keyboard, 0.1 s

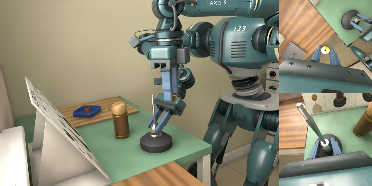R 25 326 742, -60 68 -43, -58 0 82, 34. L 66 162 561, 0 100 1, 49 0 87, 26. Base. Camera 1247, -2 26 96, 100 9 0

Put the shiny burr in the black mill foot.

R> f3 x14 L> x15
